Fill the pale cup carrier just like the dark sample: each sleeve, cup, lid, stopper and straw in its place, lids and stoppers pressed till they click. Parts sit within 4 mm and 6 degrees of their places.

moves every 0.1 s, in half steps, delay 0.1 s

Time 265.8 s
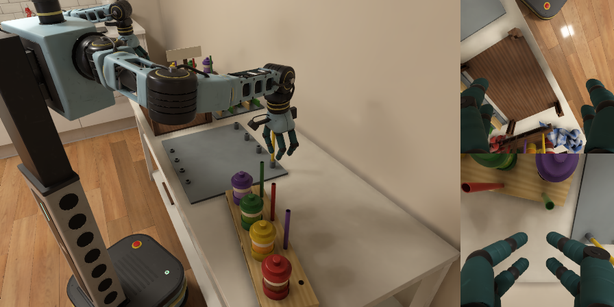C534 R531625446508600504456500590021t518481631i519519631m481519631r481481631e474558390 L390603576500600505400500505112t519566631i519434631m481434631r481566631e315559581

R506496638504500496500
R506496638504500496500
R506496636504500496500
R507496630504500496500e550492596 Le500500502
R506500616504500496500
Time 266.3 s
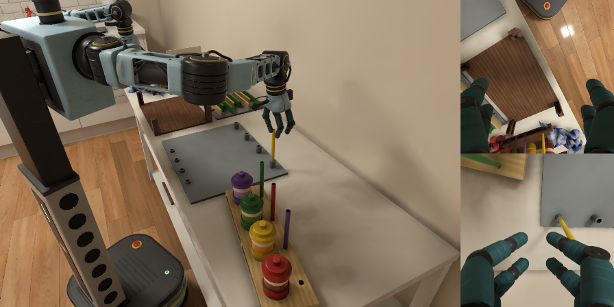C534 R533625476510599505456500590021t518481631i519519631m481519631r481481631e487557409 L390603576500600505400500505112t519566631i519434631m481434631r481566631e314559581

R505506590
R502512562502500496500
R499510534
hold
hold
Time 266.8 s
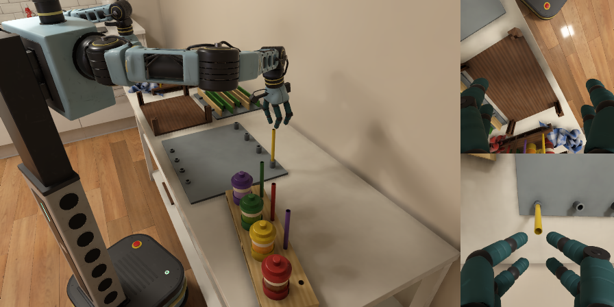C534 R534627489512599506456500590021t518481631i519519631m481519631r481481631e491557420 L390603576500600505400500505112t519566631i519434631m481434631r481566631e314559581

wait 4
R500498498
hold
hold
R498500498
hold
hold
R498498498
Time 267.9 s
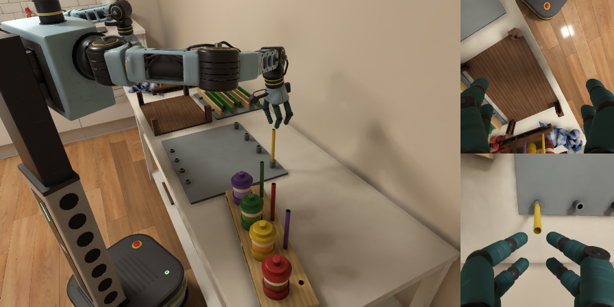C534 R534627489512599506456500590021t518481631i519519631m481519631r481481631e491557419 L390603576500600505400500505112t519566631i519434631m481434631r481566631e314559581

R498504498
R500516500
R500530500
R500540500
R500540500
R498534500
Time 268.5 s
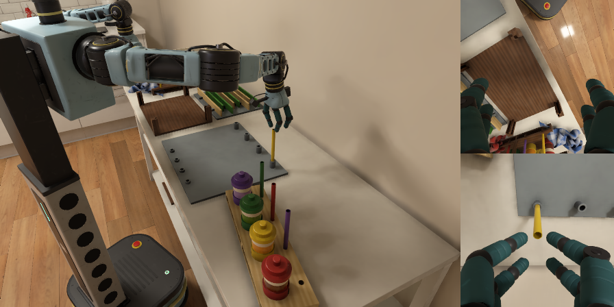C534 R535632489512599506456500590021t518481631i519519631m481519631r481481631e491559421 L390603576500600505400500505112t519566631i519434631m481434631r481566631e314559581

R498524498
hold
hold
hold
Rt500505500i500495500m500496500r500504500
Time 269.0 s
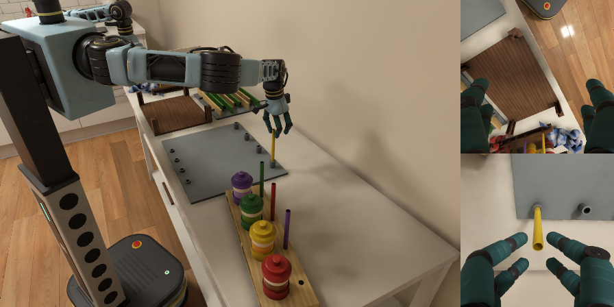C534 R535636489512599506456500590021t518481631i519519631m481519631r481481631e491560421 L390603576500600505400500505112t519566631i519434631m481434631r481566631e314559581

hold
Rt500505500m500496500r500504500
Rt500505500i500495500m500496500r500504500
Rt500505500i500495500m500496500r500504500
Rt500505500m500496500r500504500
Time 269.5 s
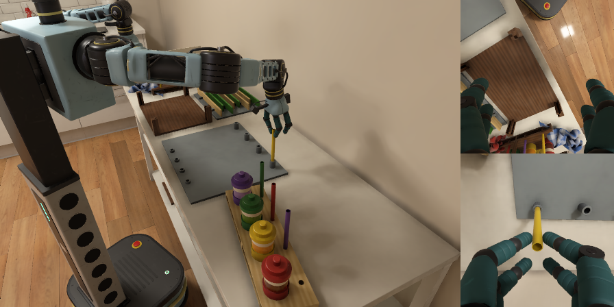C534 R535636489512599506456500590009t518488631i519513631m481514631r481487631e491560421 L390603576500600505400500505112t519566631i519434631m481434631r481566631e314559581

Rt500499500i500501500m500496501r500504501
Ri500500499m500496500r500504500
R498500500m500495500r500505500
Rm500495500r500505500
R498492500m500495500r500505500
